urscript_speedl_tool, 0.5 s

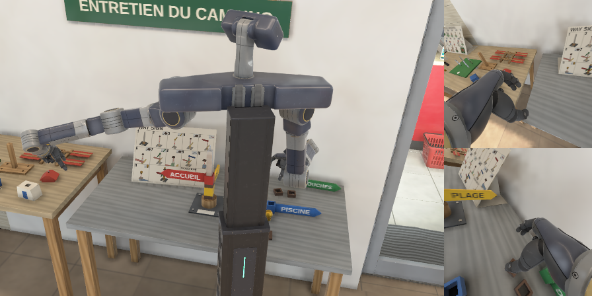R 289 1075 1728, -33 94 -10, -51 -9 86, 80, tips 15 -1 124, 24 94 126, 6 94 126, -10 40 66, -22 39 60. L -630 899 1473, 38 90 20, 47 0 -88, 56, tips 15 -12 125, 24 -82 125, 6 -83 125, -10 -40 66, -21 -40 59. Base. Camera 1938, 1 48 88, 100 -3 0

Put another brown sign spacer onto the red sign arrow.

speedl(in_tool([-0.114, -0.055, 0.030, -0.09, 0.04, 0.62]), a=5) # right
rq_move(41) # right
set_thumb([0.000, 0.000, 0.000]) # right
set_index([0.000, 0.000, 0.000]) # right
set_middle([0.000, 0.000, 0.000]) # right
set_ring([0.000, 0.000, 0.000]) # right
set_little([0.000, 0.000, 0.000]) # right
speedl(in_tool([0.000, 0.000, 0.000, 0.00, 0.00, 0.00]), a=5) # left
rq_move(106) # left
set_thumb([0.000, 0.000, 0.000]) # left
set_index([0.000, 0.000, 0.000]) # left
set_middle([0.000, 0.000, 0.000]) # left
set_ring([0.000, 0.000, 0.000]) # left
set_little([0.000, 0.000, 0.000]) # left
set_base([0.000, 0.000, 0.000])
